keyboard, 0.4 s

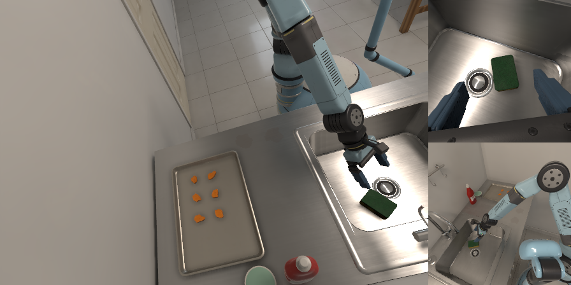R 331 788 342, 42 77 -47, -75 0 -66, 94. Camera 1703, -20 81 56, 97 24 0

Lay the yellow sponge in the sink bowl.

> a28 r52 w30
